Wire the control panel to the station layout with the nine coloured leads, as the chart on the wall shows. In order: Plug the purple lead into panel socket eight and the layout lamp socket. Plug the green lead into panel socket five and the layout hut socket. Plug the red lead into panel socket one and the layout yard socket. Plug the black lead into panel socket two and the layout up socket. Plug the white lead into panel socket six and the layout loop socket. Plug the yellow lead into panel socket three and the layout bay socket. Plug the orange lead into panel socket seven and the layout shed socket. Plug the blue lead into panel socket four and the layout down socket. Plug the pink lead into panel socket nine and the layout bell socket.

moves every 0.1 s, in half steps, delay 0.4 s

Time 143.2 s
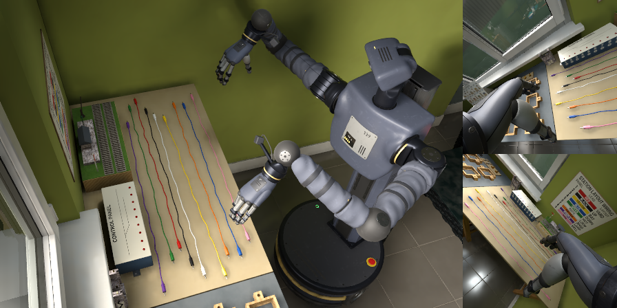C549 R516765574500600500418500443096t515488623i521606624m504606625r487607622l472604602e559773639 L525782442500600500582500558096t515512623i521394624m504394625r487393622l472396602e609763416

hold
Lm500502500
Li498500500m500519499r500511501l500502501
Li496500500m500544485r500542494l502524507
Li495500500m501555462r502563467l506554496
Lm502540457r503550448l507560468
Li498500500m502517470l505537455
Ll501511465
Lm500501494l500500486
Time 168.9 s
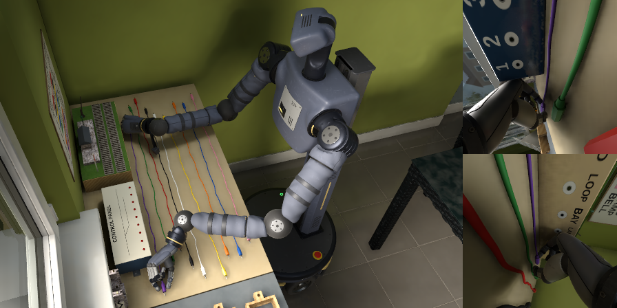C549 R406851590478557579403495477010t513530624i515565625m506543574r490540566l478539559e510829595 L459851408521557421596506529008t513470624i515437625m506456575r490460566l478461560e551809444

Rt502505500i501495500 L500504500i501506500
Rt502502499i501497499 Lt502494498i501506498m500500499l501500499
Rt502508497i501492497m500500499r500500499l501500499 Lt503489496i502511495m500500497r500500497l501500497
Rt502513495i502487495m500500497r500500497l501500497 Lt503484494i503516493
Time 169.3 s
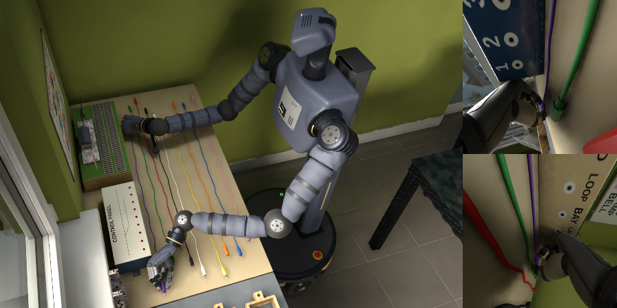C549 R406851590478557579403495477004t513533624i516560625m506543574r490540566l478539559e510829596 L459851408521557420596506529003t513467625i516441626m506457574r490460566l478461560e550809444

Rt502515495i502485495 Lm500500497r500500497l501500497
R500502498m500500497r500500497l501500497 Lm500500497r500500497l501500497
R500498498m500500497r500500497l501500498 L500502502m500500497r500500497
R500494496i503486494m500500497r500500497l500500498 L500496502m500500497r500500497l500500498
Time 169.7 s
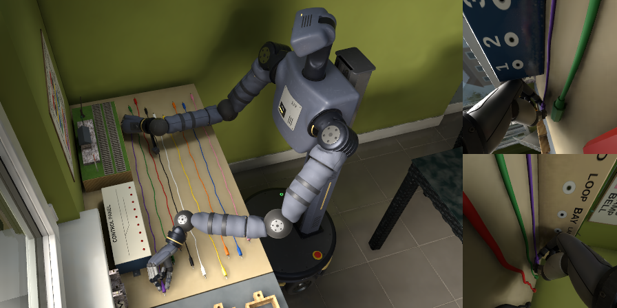C549 R406851590478557579403495477000t514536624i516558625m506544574r490540565l479539559e510829596 L458851408520557420596506529000t514465624i516443626m506456573r490460564l479461558e551809444

R500482494t502512496i502488495m500500497r500500497l500500498 L498486506m500500497r500500497l500500498
R502470492t502508498i501493498m500500497r500500497l500500498 L496470510t502488496i502514495m500500497l500499498
R506450488498492500500t502506498i500495498m500500497r500501498l500501498 L493448526504504498500t502490497i502512496m500500497r500499498l500499498
R508436486496482498500m500500497 L485430550506512496500t502488496i502514495m500500497
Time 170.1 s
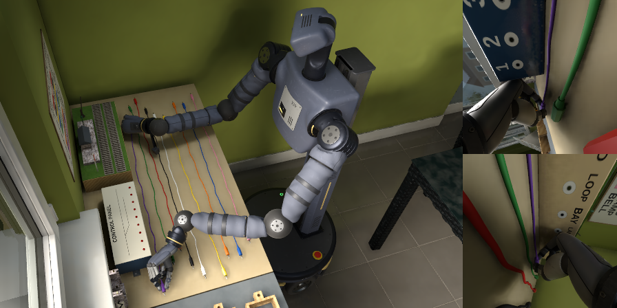C549 R406851590478557579403495477000t514536624i516557626m506544570r490540561l479539555e510829595 L458851408520557420596506529000t514464624i516443626m506456569r490460561l479461555e551809444

R510440492494474496500i501494498m500501498r499502499l500501499 L476424579510520494500t502486495i502515494r500499499l500499499
R508452496492468494500l500501500 L474430599512526490500t503485495m500499498r499499499
R506462498492466492500t501508498i501492498 L480442588514528486500l500499499
R508464490494466494500t501509498i502491497m500500499r500501499l500501499 L484452580514528486500r500499499e480480500
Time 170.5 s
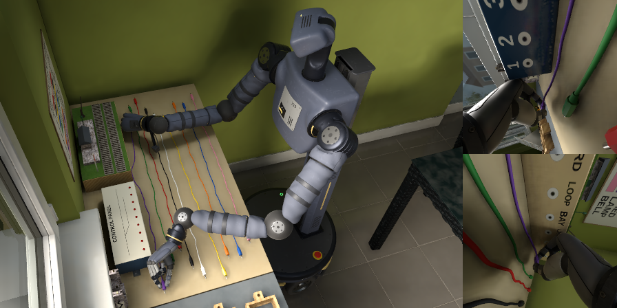C549 R407844587476557578404495474000t514536624i516558625m506544566r491540558l479540553e510829595 L459846408521558421596504529000t514464624i517443626m507456566r490460558l479460552e551809443

R508466488494464494500t501511497i502489496 L488462574512528486500
R506470492494464492500t501512496i502488496m500500499 L486468576510530488500
R504474496494464492500t502514495i502487495r500501499 L486476578508532490500t502487496i501513495r499498499
R504476498496464494500t502515495i502486495m500500499 L486482572504534494500t501492498i500508497
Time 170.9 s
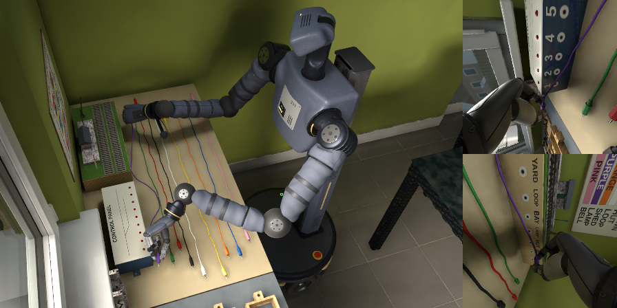C549 R408833586462563568411497454001t515536624i516558625m506545564r490542558l478541552e511829602 L454831427511563423599496510000t514464624i517443626m507455563r490459557l478459551e548806442

R506480496498464496500 L488492568502536496500t501493498i501507498r500499500
R508484494498464496500 L490498564500536498500m500500501r500500501l500500501
R508492496498464498500 L491502560500536500500
R506496496498464500500 L493506556498536502500
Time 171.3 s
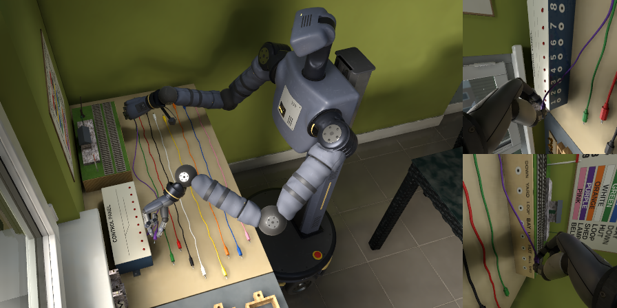C549 R409827583449567553427498432000t514536624i516557625m506545563r490543557l478542551e511827612 L450824444500568427598487487000t514464624i516444625m507455563r490458556l478459551e545803443

R506500496498464500500 L493510552498536504500
R506506496500464502500 L493514550498536506500
R506510496500464504500 L493516548500534508500t501492498i501508497m500500501
R506514496498464504500 L495516544500534508500t501493498r500501501
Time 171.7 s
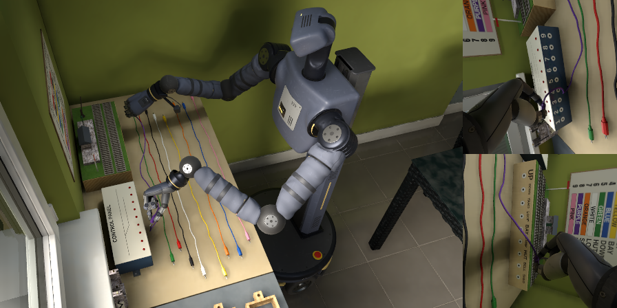C549 R410824581436569535451499413000t514536624i516557625m507545563r490543556l478542551e511822625 L447824460479568430590485458001t514465624i516443626m507455564r490457557l478458552e545804444

R506520496498464506500 L495518542500536510500l501500501
R504522496498464508500 L495518542500536510500t501491498
R504524496496466508500 L495520542500534510500t501490497i501509497m500500499r500499499l501500500
R504524496496466508500t501513496i502487495 L493520540502534510500t501488496i501511496l500500499
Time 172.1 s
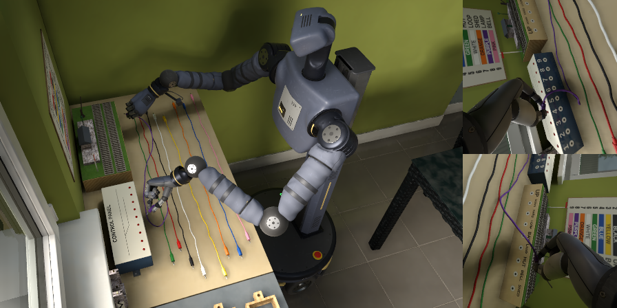C549 R411824579429568519473498404000t514536624i516557625m507545563r490543556l478542551e512818633 L445826470460566436578488439001t514465624i516443626m507455564r490457557l478458552e547806443

R504526496496464508500t501508497i501492497 L493520540502536508500t502487496i502512496
R504524496496466508500t501506498i501494498 L493518540502534508500t502486495i502514495m500500499r500500499
R504520496496472506500m500500501r500500501 L493516534502528508500t502488496i502512496
R504514496496476506500l500500501 L495514526502524506500t502489496i502511496
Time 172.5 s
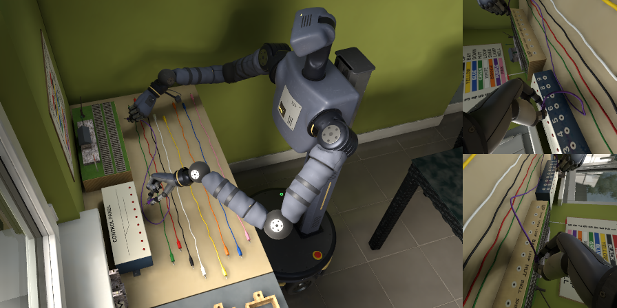C549 R412829578423564498499496400000t514536624i516557625m507545563r490543556l478542551e513814641 L443830480440562449560492420001t514465624i516443625m507455564r490458558l479459552e550807442

R502510496498484504500m500500502 L496508516502516504500t501493498i501507498
R500506498498490502500 L500504508502508502500i501508497
L502502504502504500500i501507498m500500501r500500501
Ll501500501
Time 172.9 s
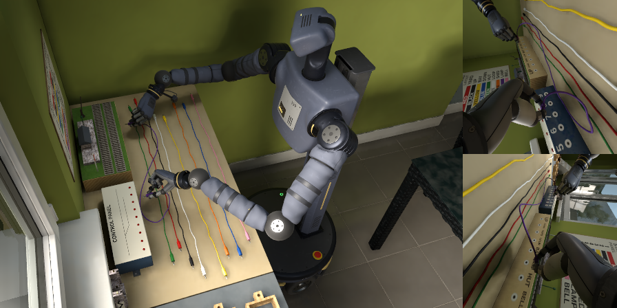C549 R412834576422559478523494403001t514535624i516557625m507545563r490543556l478542551e513814641 L441834489426559466540496408000t513464624i516443626m507455563r490457556l478459551e551805440

hold
hold
hold
hold
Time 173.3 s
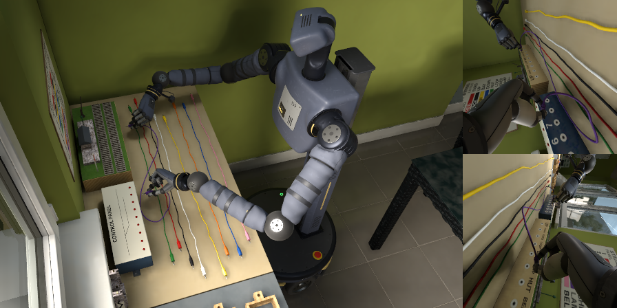C549 R413835575423557470532493405001t514535624i516558625m507545565r490543557l478542552e513814639 L441835492423558473532498405001t513465624i516443625m507455563r490457557l478459551e550804439

L498500502
hold
R500500502
hold
L500498500
R500502500t500508498i501492498r500499500 L500500500t502491498i502509497m500500501
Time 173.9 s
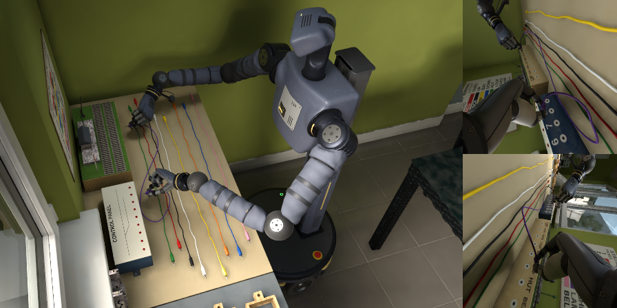C549 R413835575423557470532493405001t514535624i516558625m507545565r490543557l478542552e512814639 L440835492423558473532498405001t513465624i516443626m507455564r490457557l479459552e550804439

R498514500t501510497i502490497m500500499 L496512500t502489497i502511496m499500500r500500499
R494526498r500500499l501500499 L492526500t502488497m500500499l500500499
R490532496t502511497i502489496m500500498 L490532498t502488496i502512496
R486530494 L486530494
R486518494 L486518494r500499499
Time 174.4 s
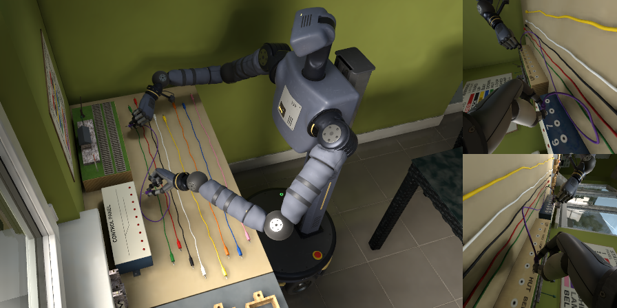C549 R412835576423557470531493405001t514536624i516558625m507545565r490543557l478542552e513814640 L440835492423558473532498405001t513465624i516443626m507455564r490457557l479459552e550804439

R488506494 L488506496i501512496
R492500496 L492500498
R494500498 L492498498
R494498498 L494498498
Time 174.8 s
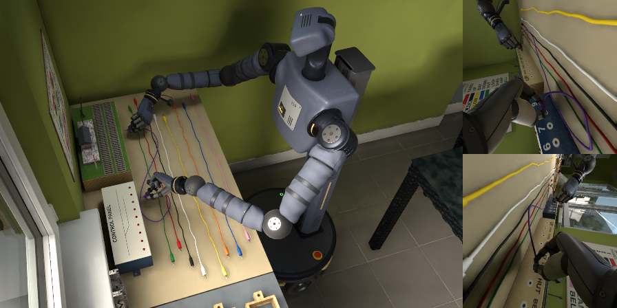C549 R410842575423557470532493405000t514536624i517557625m507545563r490543556l479542551e511817635 L437842491423558473532498405000t513464624i517443626m507455563r490457557l478459551e548805441

R494498498 L496500498
L496500498
Lt502487496i501513495
Lt503485495i502515494
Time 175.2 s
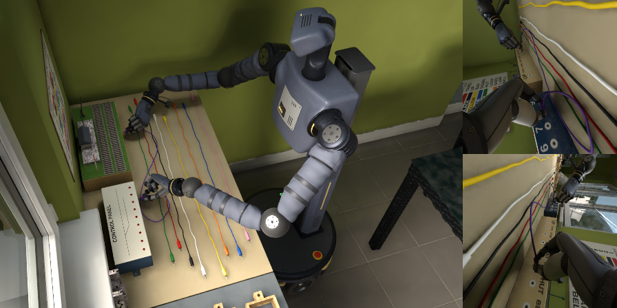C549 R408842574423557470532493405000t514536624i517557625m507545563r490543556l479542551e510816634 L436842491423558473532498405000t513464624i517443626m507455563r490457556l478459551e547804442

Lt503482494i503518493
Rt502513496i501489496r499501499 Lt503477491i504522490
R496502498 L496500496t504473489i504526487
R492502496t502514496 L492500494t504472488i504527486
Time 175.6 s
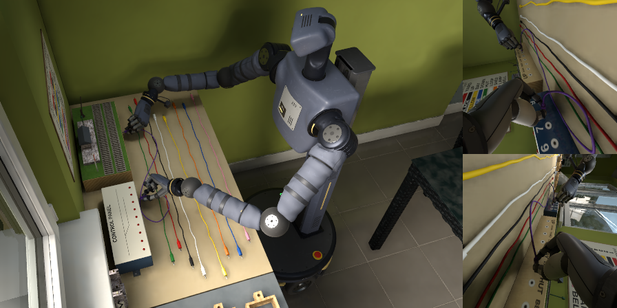C549 R408842574423557470532493405000t514535624i517557625m507545563r490543556l479542551e509816634 L435842491423558473532498405000t513464624i516443626m507455563r490457556l478459551e547804442

R490500498t503517494i503486494 L490502496t505472488
R488500498t503519493i503483493 L490502494
R488502496t503521491i504480491 L488502492
R490502496t502517494i502484494 Lt504478492i503520491
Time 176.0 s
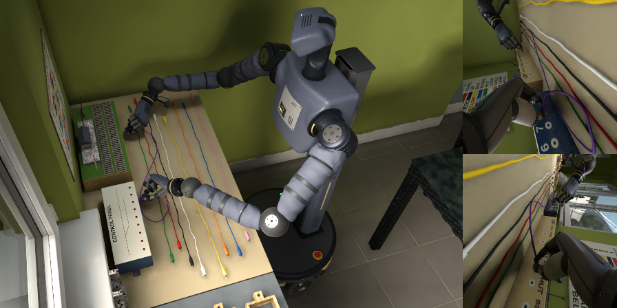C549 R408842574423557470532493405000t514536624i516557625m507545563r490543556l478542551e509816634 L435842491423558473532498405000t513464624i517444626m507455563r490457556l478459551e547803442

R498502498t501506498i502494498 L496500496t501492498i501507498
R502502500t500499500i501501500 L500500500t500501500i499499500
R502502500t500498500i500502500 L502502500t499503500i498499500
Rt500497500i500503500 Lt500504500i499498499
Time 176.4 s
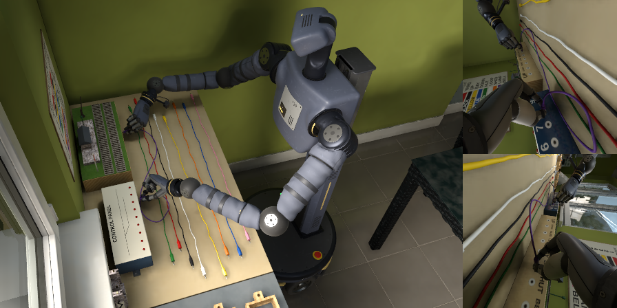C549 R406842574423557470532493405000t514536624i516557625m507545563r490543556l478542551e508816632 L434842490423558473532498405000t513464624i517444625m507455563r490457556l478459551e546803442

R502500502t501497500i500503500 L500502500t500504500i499497499
R502500504t501504500i499496500m500499512r501497510l500497509 L500504502t503495500i499501499m499501511r500503510l501502508
R502500502i499496500 L502504502i499499500
Ri499497500r500498508 Lt502494500i499499500
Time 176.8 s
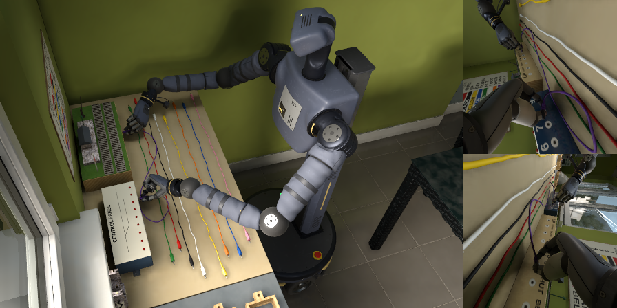C549 R407842574423557470531493405002t514535624i517559625m507545563r490543556l478542551e508816633 L434842490423558473532498405002t513466624i517442626m507455563r490457556l478459551e546803442

Rt501504499i501494498 Lt501496499i501504499
Rt502514495i503484494m500500498r500500498l501501498 Lt502487495i503516494m500500498r500500498l500500499
Rt503524490i505475489m500500497r500500497 Lt503477490i505526489m500500497r500500497l500500497
Rt503527488i505473487m500500497r500500497l501501497 Lt503474488i504526487m500500497
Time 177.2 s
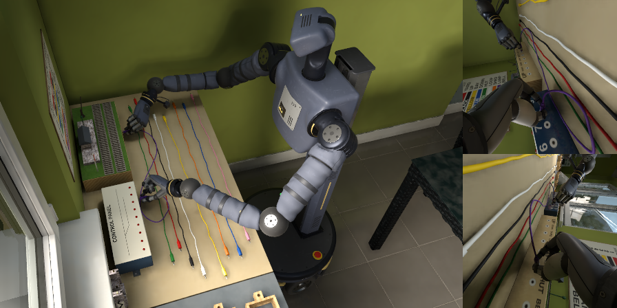C549 R407842574423557470532493405001t515535624i516559626m507543572r490540564l478539558e509816633 L434843490423558473532498405001t514465625i516440625m506457572r490460564l479461557e546803442

Ri505473487m500500497r500500497l501500497 Li505525488m500500497r500500497l501500498
Rt504526488m500500497r500500497 Lm500500497r500500497l501499498
Rm500500497r500500497l500500498 Lt504475489m500500497l500499498
Ri505472487m500500497r500500497l500500498 Lm500500497r500500497l500500498
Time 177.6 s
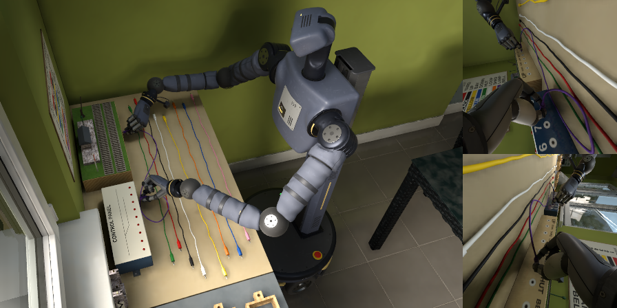C549 R407843574423557470532493405000t515537624i516558625m507544573r490540564l479539558e509816633 L434843490423558473532498405000t514463624i516442625m506456572r490460564l479461558e546803442

Rt505529486i506468483m500500497l500500498 Lt506471486i506529485m500500497l500500498
R498500500t505533483i507465480m500500497r500501498l500501498 L498498498t506467483i507532483m500500497r500499497l500499498
R494498500m500500497r500501498l500501498 L496498498i507533482m500500497l500499498
R492498500t506534482m500500497 L492498496m500500497
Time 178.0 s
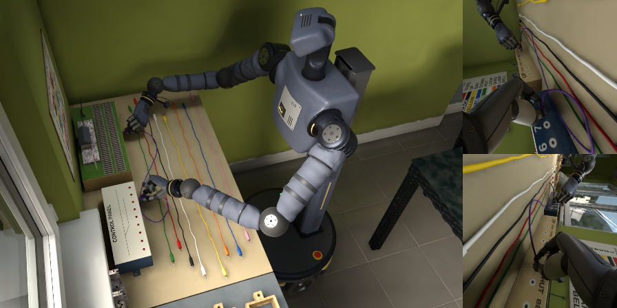C549 R407843574423557470531493405000t515538624i517558625m507544568r490540560l479540555e509816633 L434843490423558473532498405000t513462624i516442625m506456568r490460560l479460554e546803442

R488500498m500501498r499501499l500501499 L488500494t506467482m500499498r499499499l500499499
R484500498 L488502490
R482502500 L486502486
R482502498m500500499r500502499l500501499 L484502486t505467483r500499499
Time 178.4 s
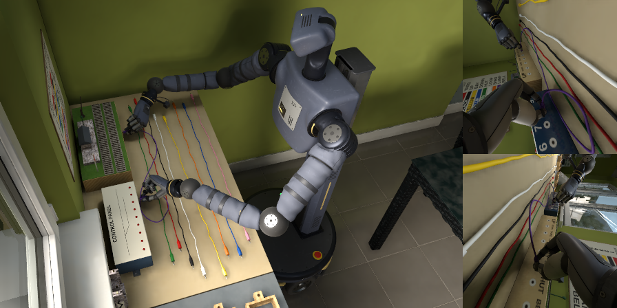C549 R407842574424557470532493405000t515538624i516557625m507544565r490541558l479540552e508816633 L434843490423558473532498405000t514462624i516442625m506456565r491459558l479459552e546803442

R480502496 L484502488
R478502499 L484502488
R478502499 L482502486
R478502499t503533483
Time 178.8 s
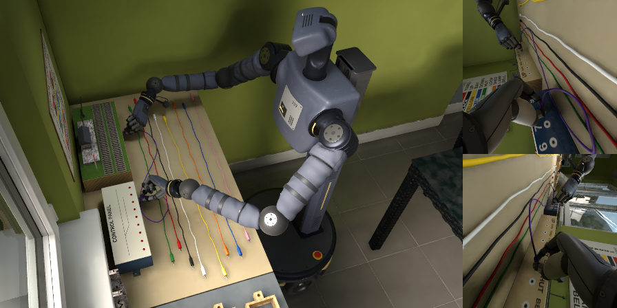C549 R406842574424557470532493406000t515538624i516558626m507545563r490541557l478541551e507816632 L434842490423558474531498405000t515462623i516442625m506455563r490458557l478458551e545802442

R480504496 L482502488
R484502498
L486502490
hold
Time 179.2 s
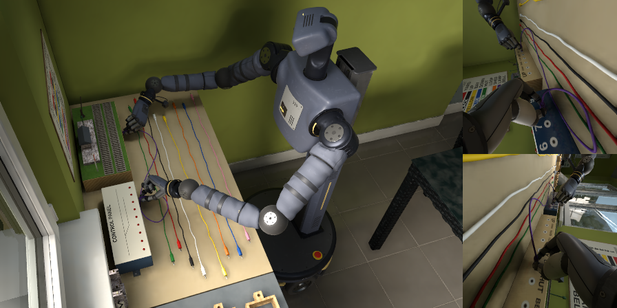C549 R405842574424557470532493406000t516538624i516558626m507545562r490543556l478542551e506816631 L433842490423558474531499405000t515462623i516442625m506455563r490457556l478458551e545801442

hold
R494502500t501518493i503481492 L494500496t502483493i503518493
R502502500t499500500i500499500 L500498502t500501500i500501500
Rt500499500i500501500 L500498502t500501500i500499500
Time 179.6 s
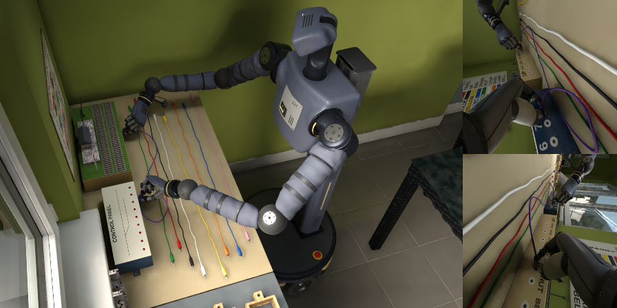C549 R405842573424557470532493406000t516538624i516558626m507545562r490543556l478542551e506816631 L432842490423558474531499405000t515462623i516442625m506455563r490457556l478458551e544801442

R500498500t501498500i500503500 L500496502t500502500i499497500
R502486502502500496500t501497499i500503499 L500484502500500498500t500502500i499497500
R504470504504502492500t500495500i499504500m500500502r500499502l500499501 L504470502502500492500
R504454508504508488500m500497504r500500504l501497503 L510456494506492490500t500503500i500499500m500500502r500501501l500501501
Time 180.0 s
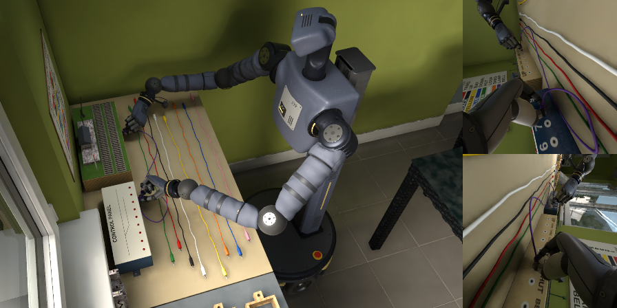C549 R405842573424557470532493405000t515537624i516558626m507545562r490543556l478542551e507816632 L433842490423558473532498405000t515463624i517442625m506455563r490457556l478458551e545802442

R506446516504514488500m499500505r500499504l501498506 L516448488508482490500t500503500m500499504r500503503l500500503
R505454522502524490500m499500504r500497504l501499503 L518460482506472492500i500499500m500500505r500502506l500501504
R501472526498532494500m500500507r500498504l500500502 L517476476506466496500i499499500m500502507e512518502
R499484528498534498500r500499505l500500502 L515486476504464500500r500500503l501502505
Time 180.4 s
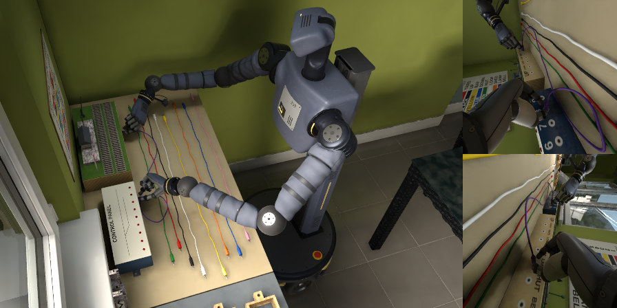C549 R406838574426561472530493405007t516532624i515563625m507545563r490543557l478541551e506813635 L433838490425561473532498405005t515466624i516438625m506455563r490458556l478458551e544799441

R499490530498534500500m500500505 L515490474502464502500m500500502r500500502l501502503
R499492528498534502500t499500500 L515490474502464502500m500500502r500500502l501501503
R497494528498536502500r500500501l500500502 L515492474502464502500m500500502r500500502
R495494526498536500500 L513494472502464504500m500500502r500500502
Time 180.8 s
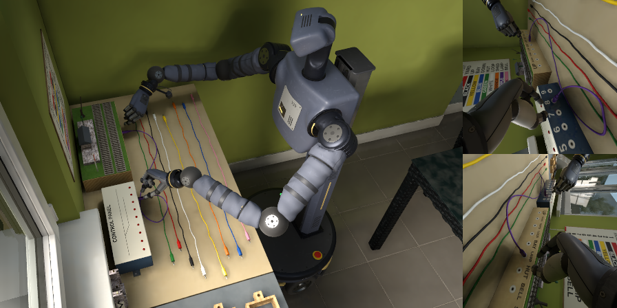C549 R406830579426565485514492401008t516530624i515564626m506543569r490540562l478540555e508810640 L437831486434566464549501413008t514469624i516437625m506456569r490460561l478459555e546801440

R497498526500534498500 L513496472502462504500m500500502r500500502l500500501
R497500528500534498500l501500501 L515498472502462504500
R495502528498534498500 L515498472500464504500
R495502530498534496500 L513498470500466502500
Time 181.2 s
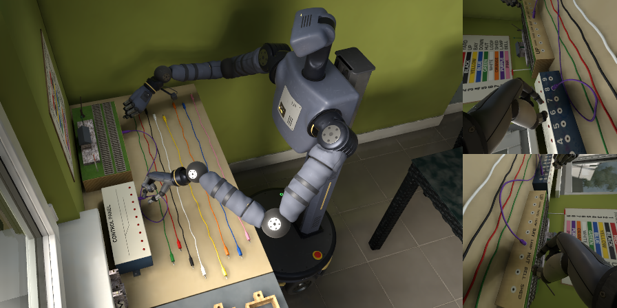C549 R406829586424565504488491401009t515530624i515564626m506543574r490540565l478540558e512811643 L440829479445566448570503429007t514469624i515437625m506457572r490460564l479461559e549807443

R495506530498534494500 L515500468502464500500
R495506528498534494500 L515502468504464500500
R495508528498534492500 L517504464504466500500
R495510528496532492500 L519506460504466500500
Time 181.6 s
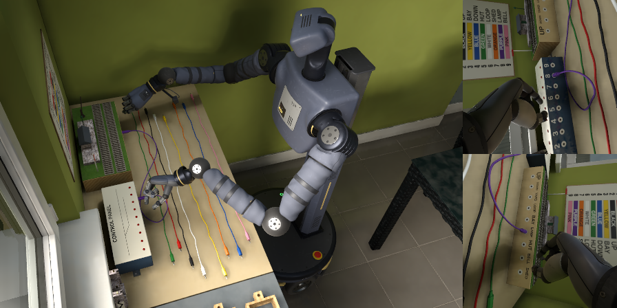C549 R405829593428566522463490408009t515530624i515564626m506543574r490540566l479540559e515816640 L444828473459565436587507451007t514469624i515437625m506457574r490460566l479461560e550812448

R495514526496532492500 L521508455506466500500
R493514526494532490500 L521510453508466500500
R493514528494530490500 L523512451512468500500
R493514530494530490500 L525516447514470500500
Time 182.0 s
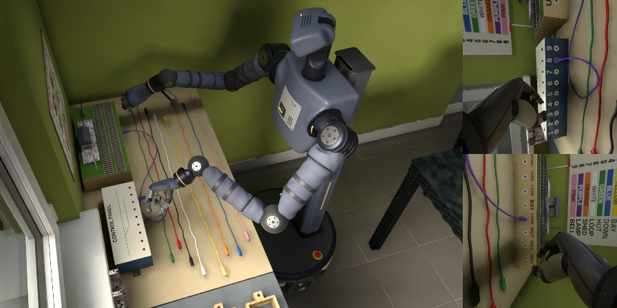C549 R404830601441571538438491422009t515530624i515564626m506543574r490540566l479540559e515822631 L449829464479568429597508479007t514469624i515437625m506457574r490460566l479461560e549815452

R495516528492532492500 L527522443516470498500e512500488
R493514526492532492500 L529524439518470498500
R493516526492530492500 L529520437518472500500
R495512524492524494500 L525520449514478502500
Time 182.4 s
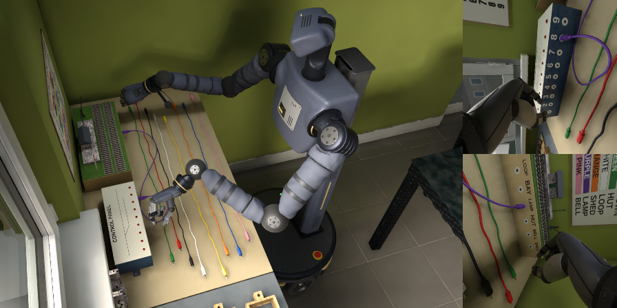C549 R403834607456577547421493439009t515530624i515564626m506543574r490540566l479540559e512823625 L454831453496573432600509504007t514469624i515437625m506457574r490460566l479461560e550816453

R496510518494518496500 L519516462510482502500
R496504514496514498500 L513510476508488502500
R498502508498508498500 L506504486504494500500
R500502504 L502502494502498500500
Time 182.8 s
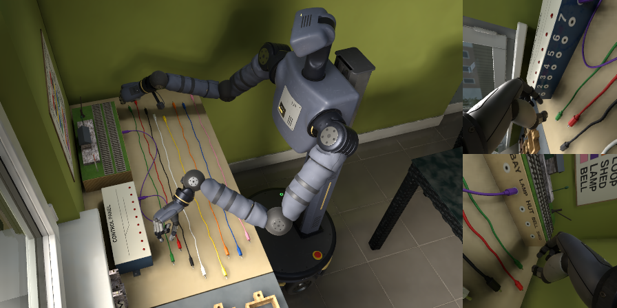C549 R402838613472582550409494459009t515530624i515564626m506543574r490540566l479540559e509824619 L461836441511581443596506526007t514469624i515437625m506457574r490460566l479461560e554817450

hold
L502498500
R500500498
hold
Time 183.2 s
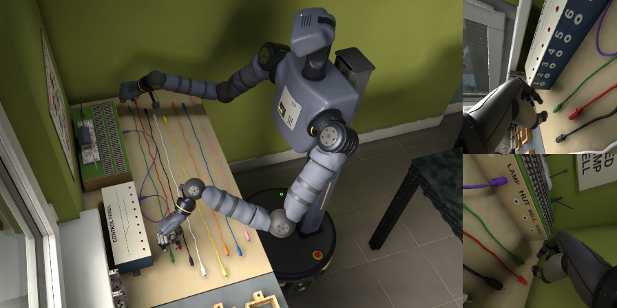C549 R402839616478584549406495467009t515530624i515564626m506543574r490540566l479540559e508823618 L463839436514584448594505534007t514469624i515437625m506457574r490460566l479461560e555817449

hold
R502500502 L498500502
hold
L500502500498500500500
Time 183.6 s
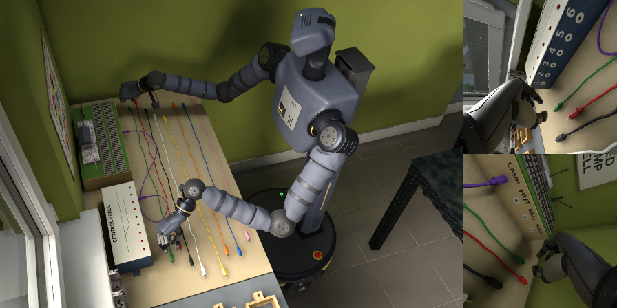C549 R402839616478584549406495467009t515530624i515564626m506543574r490540566l479540559e508823618 L463838436514584448594505534007t514469624i515437625m506457574r490460566l479461560e555817449

R502508498508496504500 L500510500490500496500
R504518496516492506500 L500520500484500494500
R506528494522490507500 L500528502478502493500
R504530494524490511500 L500532502472502491500
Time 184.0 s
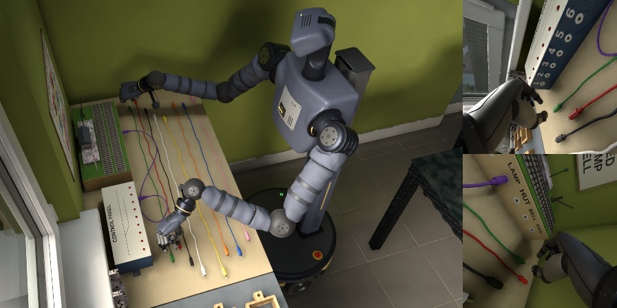C549 R402839616478584549406495467009t515530624i515564626m506543574r490540566l479540559e508823618 L463839436514584448594505534007t514469624i515437625m506457574r490460566l479461560e555817449

R504534494526492513500 L498536500472500491500
R504536496526494513500 L498536500474500491500
R504532496522496511500 L500532502478500491500
R502526498518498508500 L500524502482500494500
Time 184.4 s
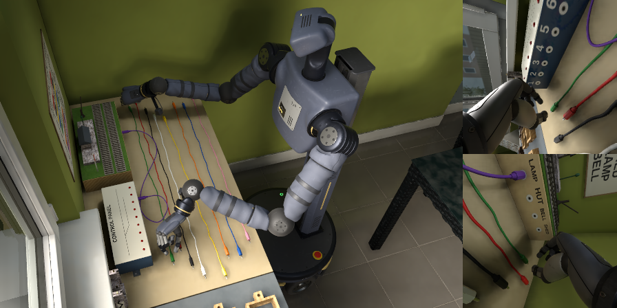C549 R402843615471576558408495461009t515530624i515564626m506543574r490540566l479540559e511825619 L463843436517576437594505532007t514469624i515437625m506457574r490460566l479461560e554818451

R502518498512500506500 L500516502488500496500
R502512498508500504500 L500510502494500498500
Lt502501501
R500502498t502500501i500499500 L502504498
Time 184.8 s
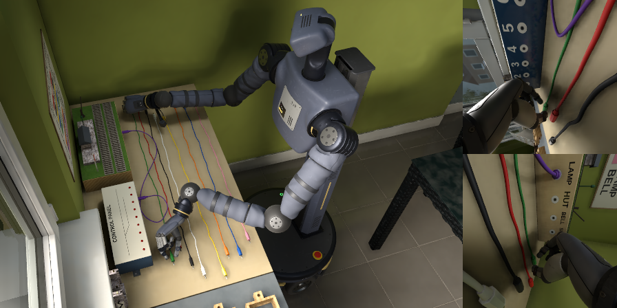C549 R403850615462560570410495456009t515530624i515564626m506543574r490540566l479540559e517829618 L463850436522560423595505532007t514469624i515437625m506457574r490460566l479461560e552819455

L502504498500500500500t503502501
hold
Rt503504500i501494500 Lt503497500i501503500
Rt502506500i501493500 Lt502496500i500504500
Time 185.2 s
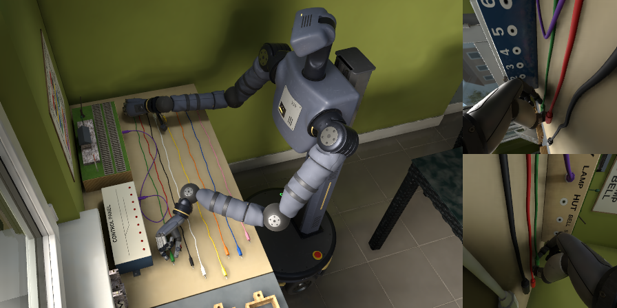C549 R403851615461557572410495456008t513531624i515564626m506543574r490540566l479540559e518829617 L463851436523558421595506531007t513468624i515437625m506457574r490460566l479461560e551819456

Rt502507500i501493500 Li500504500
Rt502506499i501492499 Lt502495500i500505500
Rt502504499i501494498 Li501505500
Rt502509497i502489496m500500498r500500498l500500499 Lt502495500i501506500
Rt503515495i503484494m500500497r500500497l500500497 Lt502497499i501505498
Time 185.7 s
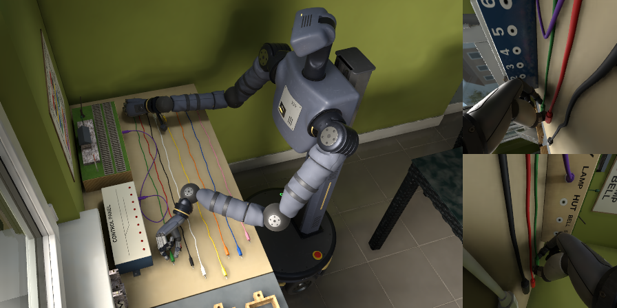C549 R403851614461557572410495456003t514534625i516559626m506543574r490540566l479540559e518829617 L463851436523557421595506531004t513467624i515439626m506457574r490460566l479461560e551819456

R500504502t503517494i503483494m500500497 L500506498t503492497i502510496m500500498r500499498l500500498
Rm500500497r500500497l501500497 Lt503486495i503515494m500500497r500500497
Rm500500497r500500497 Lt503485495i503516494m500500497r500500497l501500497
Ri503483493m500500497l501501498 Lm500500497r500500497
